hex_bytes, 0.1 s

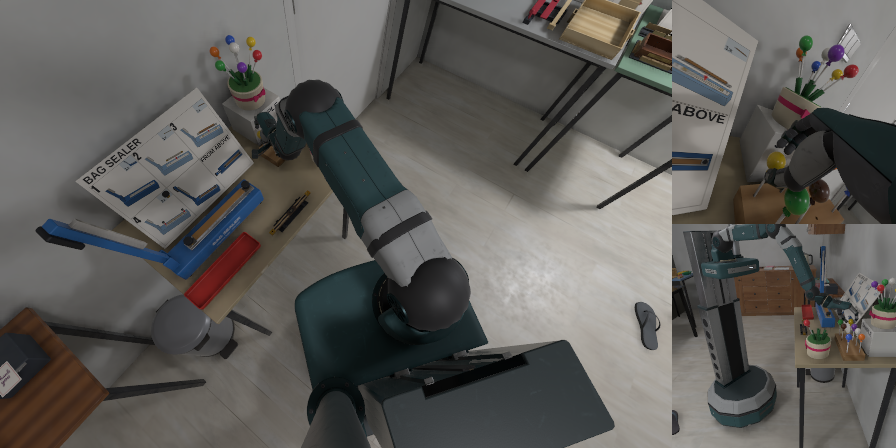R -255 818 720, -39 86 32, -24 -43 87, 35, tips 15 22 125, 21 72 125, 4 72 126. Camera 938, 0 91 42, 100 0 0

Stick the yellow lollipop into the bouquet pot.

7FF80181E800800800A28800800800800800800800800800
